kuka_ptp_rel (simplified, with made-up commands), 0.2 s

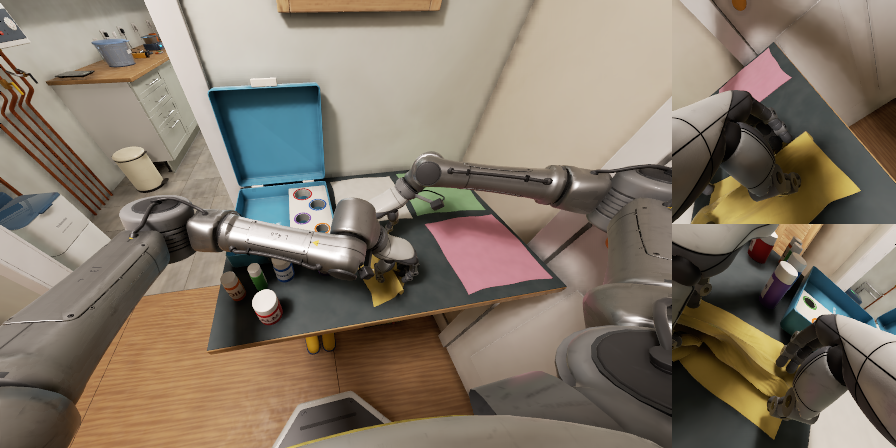R joints 56 72 -61 117 106 -53 -40, 546 -225 33, 1 2 -100, 3 100 2, 40, tips 14 22 134, 25 78 135, 7 79 135, -12 80 131. L joints 75 17 -82 117 56 -54 28, 396 -220 33, 0 -1 -100, 3 100 -1, 40, tips 14 -22 134, 25 -79 136, 7 -79 136, -12 -79 131. Torso joints 686. Base. Head -12 46. Camera 135 -19 535, 68 -14 -72, -20 -98 0

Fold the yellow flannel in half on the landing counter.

R: PTP_REL {A1 0.44, A2 1.02, A3 0.95, A4 0.28, A5 1.42, A6 -0.93, A7 -0.28}
R: GRIP(40.0)
L: PTP_REL {A1 1.21, A2 -0.32, A3 0.95, A4 -0.08, A5 1.33, A6 -0.50, A7 0.21}
L: GRIP(40.6)
